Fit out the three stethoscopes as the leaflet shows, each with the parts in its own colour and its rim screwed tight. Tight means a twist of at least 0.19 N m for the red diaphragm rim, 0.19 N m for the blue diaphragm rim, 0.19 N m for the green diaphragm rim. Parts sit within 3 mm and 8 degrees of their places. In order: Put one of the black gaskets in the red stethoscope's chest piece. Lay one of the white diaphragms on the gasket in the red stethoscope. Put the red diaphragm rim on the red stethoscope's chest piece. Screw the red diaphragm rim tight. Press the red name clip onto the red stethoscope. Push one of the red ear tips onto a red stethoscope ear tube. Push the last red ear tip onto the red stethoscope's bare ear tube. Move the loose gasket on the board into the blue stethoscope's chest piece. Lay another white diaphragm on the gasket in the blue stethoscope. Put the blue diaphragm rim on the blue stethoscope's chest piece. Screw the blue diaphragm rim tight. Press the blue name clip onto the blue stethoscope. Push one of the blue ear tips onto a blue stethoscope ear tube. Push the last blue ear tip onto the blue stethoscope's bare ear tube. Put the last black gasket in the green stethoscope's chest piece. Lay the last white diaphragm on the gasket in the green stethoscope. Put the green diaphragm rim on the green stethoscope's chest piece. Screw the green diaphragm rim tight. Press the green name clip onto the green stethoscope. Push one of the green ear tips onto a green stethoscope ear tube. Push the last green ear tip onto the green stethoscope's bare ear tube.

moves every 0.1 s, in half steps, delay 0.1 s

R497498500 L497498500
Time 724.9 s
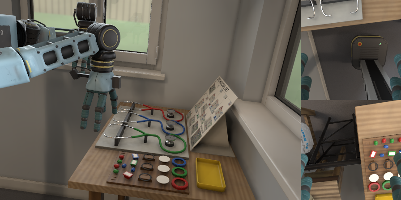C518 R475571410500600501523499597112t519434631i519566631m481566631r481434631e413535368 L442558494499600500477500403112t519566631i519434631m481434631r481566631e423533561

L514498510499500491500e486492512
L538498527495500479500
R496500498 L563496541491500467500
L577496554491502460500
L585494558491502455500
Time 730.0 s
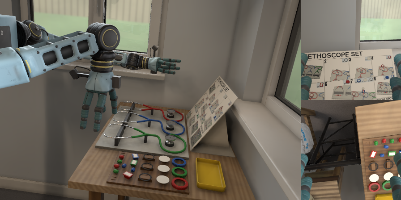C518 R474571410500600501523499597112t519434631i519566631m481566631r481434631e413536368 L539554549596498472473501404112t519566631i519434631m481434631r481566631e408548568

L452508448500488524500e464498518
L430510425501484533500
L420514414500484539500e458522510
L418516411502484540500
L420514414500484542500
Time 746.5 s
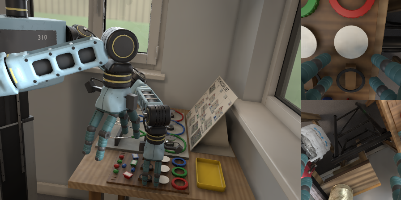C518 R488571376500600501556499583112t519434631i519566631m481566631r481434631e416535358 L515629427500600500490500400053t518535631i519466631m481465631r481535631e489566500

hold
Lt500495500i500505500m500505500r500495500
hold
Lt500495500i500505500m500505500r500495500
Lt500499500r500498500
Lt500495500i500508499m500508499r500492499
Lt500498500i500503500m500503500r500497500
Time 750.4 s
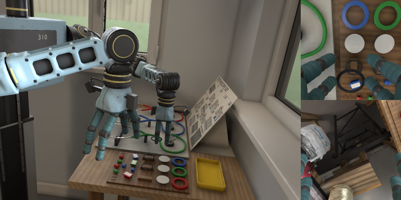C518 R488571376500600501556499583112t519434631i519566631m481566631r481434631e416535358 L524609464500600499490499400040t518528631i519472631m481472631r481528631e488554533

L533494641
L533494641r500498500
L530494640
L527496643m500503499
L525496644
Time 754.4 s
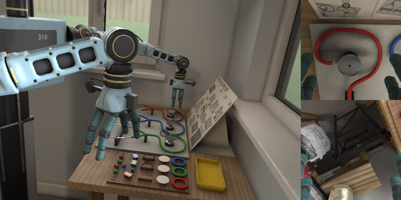C518 R488571376500600501556499583112t519434631i519566631m481566631r481434631e416535358 L548609575499600499490499400107t518563632i519440633m481438633r481561632e476534557

Lm500498499
L494496487t500488500i500511500m500511500r500489500
L490496468t500488500i500512500m500511500
L481494442t500490499m500511499r500489499
L472494415t500490499i500509499m500509499r500491499
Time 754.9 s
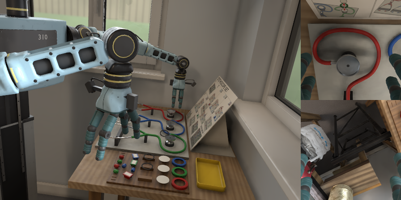C518 R489571376500600501556499583112t519434631i519566631m481566631r481434631e416535358 L548609574500600499490499400099t518557632i519442632m481442632r481558632e475533558

L464494393t500489498i500510499m500510499r500490499
L461496381t500488493i500510498m500512495r500489495
L460498374t500486486i500511491m500512489r500488489
L462502373t500484483i500514485m500517483r500483483
L465502373t500494492i500515483m500514485r500486485
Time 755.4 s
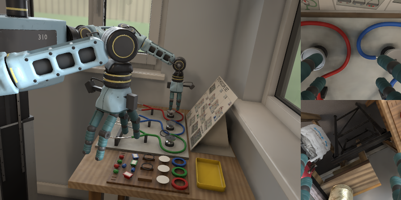C518 R488571376500600501556499583112t519434631i519566631m481566631r481434631e416535358 L543609554500600500490500400067t518540625i519456629m481458627r481543627e471523561

L463500374t500494494i500505492m500505493r500495493
L463498374i500505494m500504495r500496495
L463498374t500498499i500500501m500501500r500499500
L468498385t500497499i500505499m500506498r500494498
L475498405t500499500i500501500m500501500r500498500
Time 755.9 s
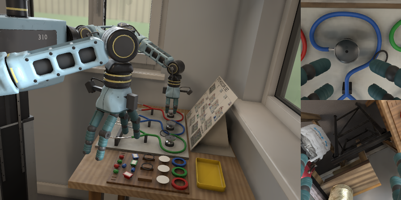C518 R488571376500600501556499583112t519434631i519566631m481566631r481434631e416535358 L536609530500600500490500400044t519529613i519469615m481470614r481530614e471523561

L480496433t500497498i500505498m500504498r500496498
Lt500497498i500506497m500505498r500495498
Lt500497498
Lt500502500i500499498m500497500r500503500
Lt500503501
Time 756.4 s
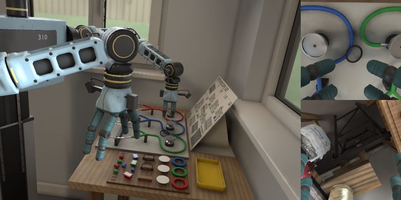C518 R488571376500600501556499583112t519434631i519566631m481566631r481434631e416535358 L532609517500600500490500400034t519525611i519475613m481476612r481524612e473527560

hold
Lm500498500r500502500
hold
hold
L497500500
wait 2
L498498501
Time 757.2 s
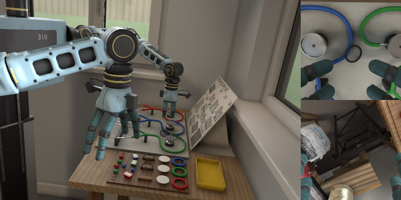C518 R488571376500600501556499583112t519434631i519566631m481566631r481434631e416535358 L532609517499600499490499400040t519528612i519472612m481472612r481528612e473527560

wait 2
L497498500
L497498495t500501500
L491498477
L487500453
L479502422
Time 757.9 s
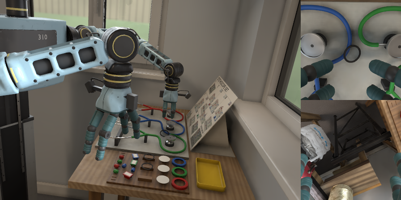C518 R488571377500600501556499583112t519434631i519566631m481566631r481434631e416535358 L532609516499600499490499400040t519528612i519472612m481472612r481528612e473527559

L473504395
L468504378
L465504370e537576452
L464506369
L463510367
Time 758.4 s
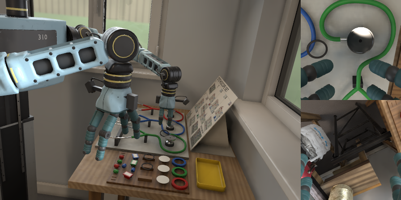C518 R488571376500600501556499583112t519434631i519566631m481566631r481434631e416535358 L527610495499600499490499400040t519528612i519472612m481472612r481528612e478538554

L463520370
L464534376
L468552385
L471566396
L476566414
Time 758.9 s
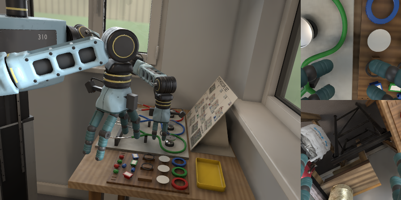C518 R488571376500600501556499583112t519434631i519566631m481566631r481434631e416535358 L521617471499600500490500400040t519528612i519472612m481472612r481528612e484553540

L478554434
L486534459
L491516480
L494506492
hold
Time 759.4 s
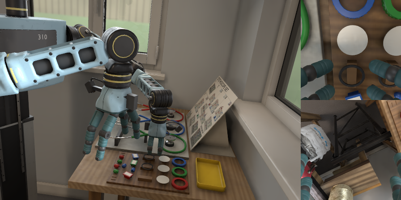C518 R488571376500600501556499583112t519434631i519566631m481566631r481434631e416535358 L518625460499600500490500400040t519528612i519472612m481472612r481528612e486561530

hold
hold
L497508500
L497516500
L496524501
L496524501
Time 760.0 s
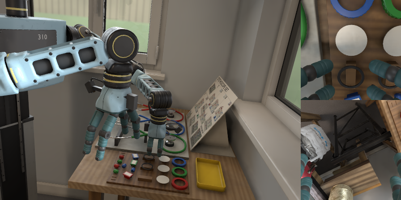C518 R488571376500600501556499583112t519434631i519566631m481566631r481434631e416535358 L518627460499600499490499400040t519528612i519472612m481472612r481528612e485562530

L497522500
L499520498
hold
L498506501
hold
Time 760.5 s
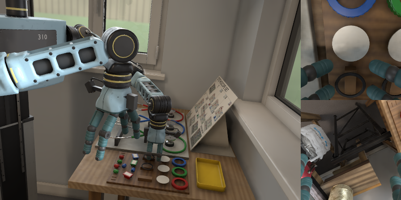C518 R488571376500600501556499583112t519434631i519566631m481566631r481434631e416535358 L518631460499600499490499400040t519528612i519472612m481472612r481528612e485563529

hold
hold
L497500500
L497502500
hold
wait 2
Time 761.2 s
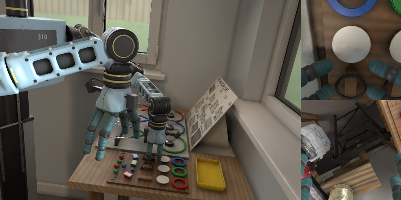C518 R488571376500600501556499583112t519434631i519566631m481566631r481434631e416535358 L518632460499600499490499400040t519528612i519472612m481472612r481528612e485563529

Lt500497497i500503497m500503497r500497497
Lt500499500i500502500m500502500r500498500
Lt500497499i500504498m500504498r500496498
Lt500497498i500503498m500503498r500497498
Lt500498498i500502498m500502498r500498498
Lt500498499i500502499m500502499r500498499
Lt500500499i500502499m500502499r500498499
Lt500498498i500505498m500505498r500495498
Lt500499500i500501500m500501500r500499500
Lt500498499i500502499m500502499r500498499
